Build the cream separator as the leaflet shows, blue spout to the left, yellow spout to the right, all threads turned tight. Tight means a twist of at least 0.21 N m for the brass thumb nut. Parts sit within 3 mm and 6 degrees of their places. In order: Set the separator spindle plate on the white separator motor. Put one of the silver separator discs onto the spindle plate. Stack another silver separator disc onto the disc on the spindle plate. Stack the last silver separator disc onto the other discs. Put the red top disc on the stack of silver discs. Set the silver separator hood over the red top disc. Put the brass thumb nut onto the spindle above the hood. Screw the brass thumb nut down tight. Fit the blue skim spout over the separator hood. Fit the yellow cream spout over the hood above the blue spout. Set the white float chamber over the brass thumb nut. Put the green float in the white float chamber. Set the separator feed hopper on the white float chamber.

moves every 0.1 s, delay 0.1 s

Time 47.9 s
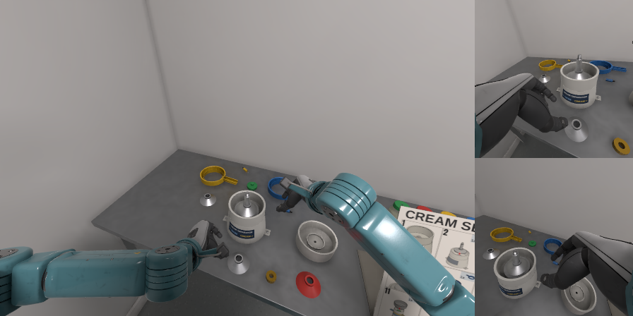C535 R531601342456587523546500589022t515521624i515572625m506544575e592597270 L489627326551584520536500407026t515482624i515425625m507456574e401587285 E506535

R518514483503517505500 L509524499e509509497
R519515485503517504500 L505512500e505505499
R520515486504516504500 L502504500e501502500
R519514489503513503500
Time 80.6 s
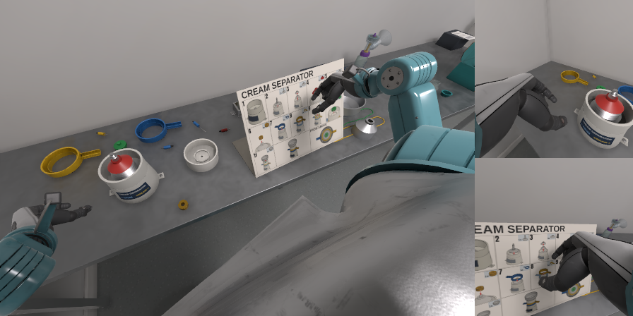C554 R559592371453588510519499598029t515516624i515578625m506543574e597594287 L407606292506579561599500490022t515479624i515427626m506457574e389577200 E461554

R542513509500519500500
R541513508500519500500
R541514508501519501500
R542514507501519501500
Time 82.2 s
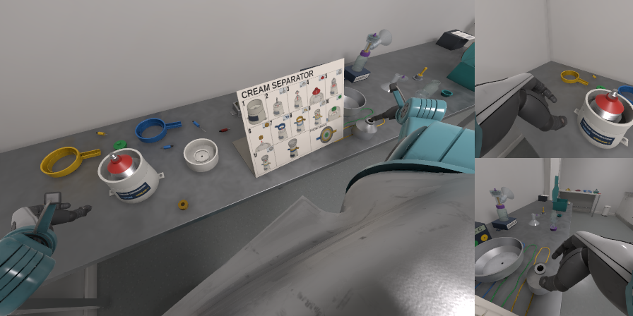C554 R629618386482580557596500529029t515516624i515578625m506543574e586602287 L407606292506579561599500490022t515479624i515427626m506457574e389577200 E461554

hold
hold
hold
R499506504500500501500
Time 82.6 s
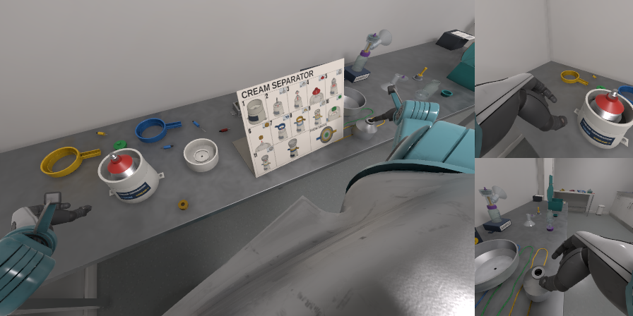C554 R632621388486580559597499525029t515516624i515578625m506543574e585602289 L407606292506579561599500490022t515479624i515427626m506457574e389577200 E461554

R497513509
R497517512
R497517513
R497514511
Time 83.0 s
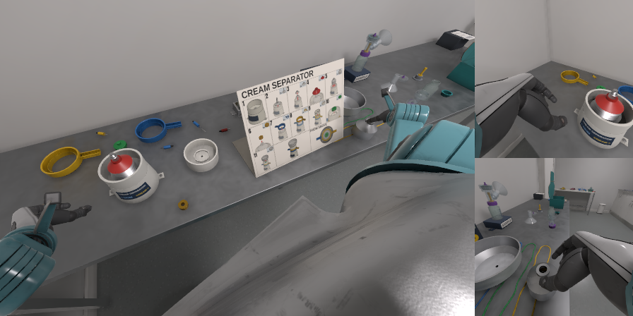C554 R631626391485580558597500525029t515516624i515578625m506543574e584602291 L407606292506579561599500490022t515479624i515427626m506457574e389577200 E461554

R498510508
R499507505
R499505503
hold
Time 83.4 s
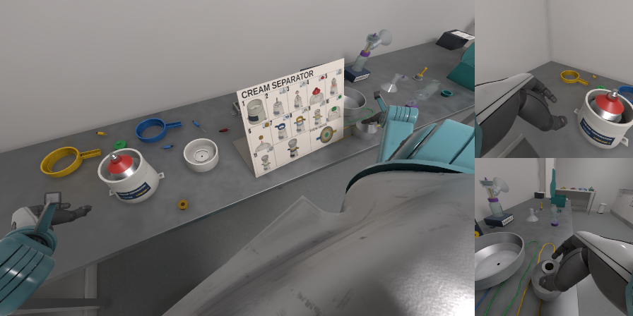C554 R630630395485580559597500525029t515516624i515578625m506543574e582602294 L407606292506579561599500490022t515479624i515427626m506457574e389577200 E461554

R500501501
Rt500503500i500498500
Rt500505500i500496500
Rt500505500i500496500
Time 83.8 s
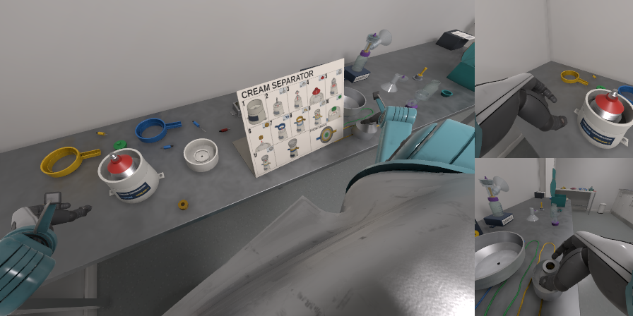C554 R630631395485580558597500525028t515517624i515577625m506543574e582602295 L407606292506579561599500490022t515479624i515427626m506457574e389577200 E461554

Rt500504500i500495500
Rt500504500i500496500
Ri500496500
Rt500503500i500496500
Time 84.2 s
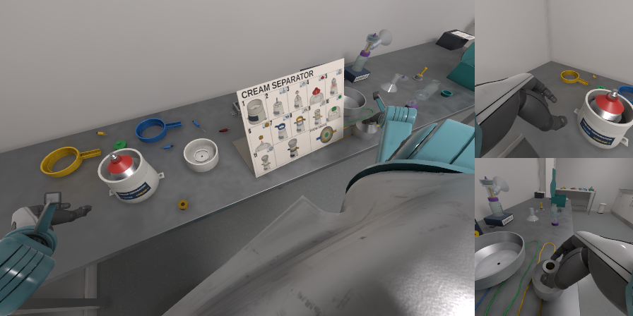C554 R630631395485580559597500525020t516522624i515572625m506543574e582602295 L407606292506579561599500490022t515479624i515427626m506457574e389577200 E461554

Rt500503500i500496500
Rt500503500i500495500
Rt500504500i500501500
Rt500504499i501495499m500500499
Rt500511497i501488497m500500497
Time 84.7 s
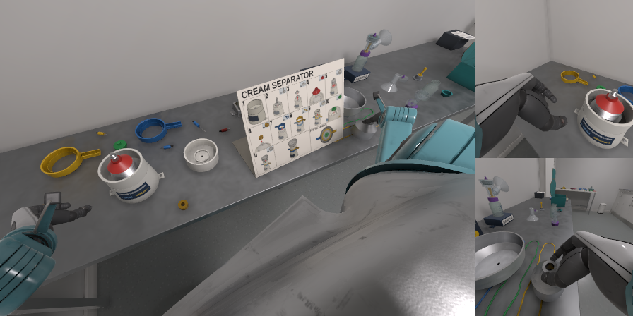C554 R630631395485580559597500525016t516525624i515570626m506543574e582602295 L407606292506579561599500490022t515479624i515427626m506457574e389577200 E461554

Rt501515496i502482495
Rm500500497
Rt501516496i502483495m500500497
Rm500500497
Rm500500497
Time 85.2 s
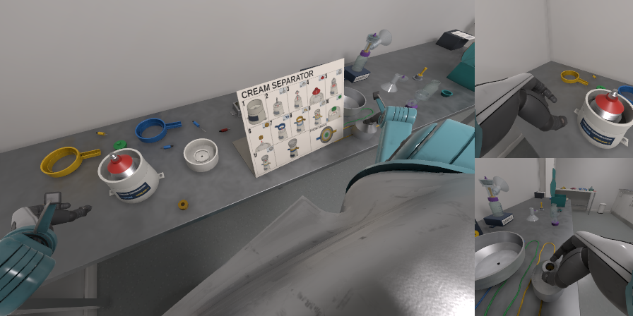C554 R630631395485580559597500525014t515526624i515567625m506544570e582602295 L407606292506579561599500490022t515479624i515427626m506457574e389577200 E461554

R500498500t502516496i503484496m500500497
R498487499
R495473498500499500500m500500497
R487462497500493500500
